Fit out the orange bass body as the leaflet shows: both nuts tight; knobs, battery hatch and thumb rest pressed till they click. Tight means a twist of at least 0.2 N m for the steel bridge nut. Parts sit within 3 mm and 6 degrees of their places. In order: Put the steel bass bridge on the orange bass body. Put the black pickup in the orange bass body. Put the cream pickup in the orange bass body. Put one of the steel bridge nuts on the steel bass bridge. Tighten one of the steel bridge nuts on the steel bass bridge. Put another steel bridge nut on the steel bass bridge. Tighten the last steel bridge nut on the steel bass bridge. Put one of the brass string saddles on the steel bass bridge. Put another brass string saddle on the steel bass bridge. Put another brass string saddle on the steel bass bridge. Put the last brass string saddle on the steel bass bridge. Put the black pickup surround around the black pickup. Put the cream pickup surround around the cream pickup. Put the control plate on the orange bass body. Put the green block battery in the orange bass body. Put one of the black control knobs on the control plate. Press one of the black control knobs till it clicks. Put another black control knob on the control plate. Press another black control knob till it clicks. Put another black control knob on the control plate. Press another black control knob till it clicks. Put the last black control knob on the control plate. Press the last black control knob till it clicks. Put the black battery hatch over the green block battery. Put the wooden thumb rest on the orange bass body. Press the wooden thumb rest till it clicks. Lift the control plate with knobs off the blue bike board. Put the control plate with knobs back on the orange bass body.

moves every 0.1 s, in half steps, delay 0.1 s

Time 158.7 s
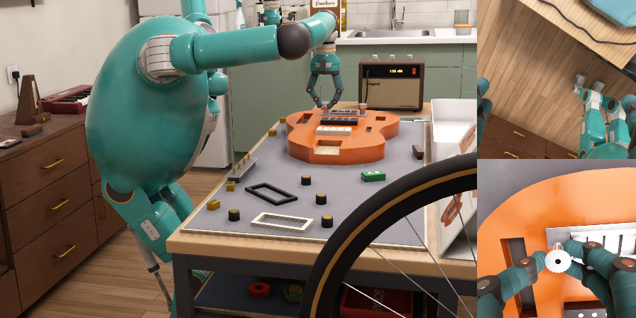C517 R560596697499600500587501452013t500484646i512514646m488514647e531540628 L528569807500600500520500402126t500575645i512426647m488426647e456507828

R502498500500612498500
R502498498500612498500t500515494i500489496m500490496e498486498
R502498498500612500500t500505498i500496499m500497499
R502498498500604500500t500499500i500501500m500501500
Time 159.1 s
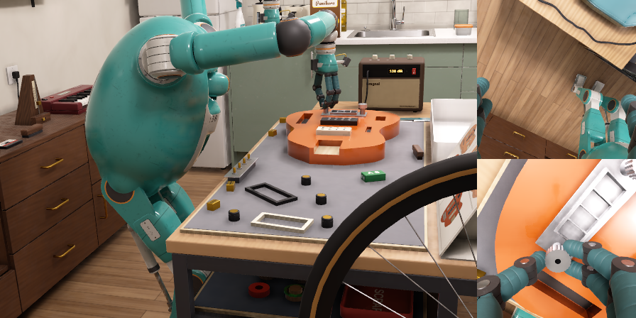C517 R560596697499600500524500403014t500483646i512515647m488514647e531538628 L528569807500600500520500402126t500575645i512426647m488426647e456507828

R502498498500564500500t500498500i500502500m500502500
R500498498500510500500t500497500i500503500m500503500
R500500498500450500500t500497500i500504500m500504500
R500502500500404500500t500493499i500508500m500508500e500502498
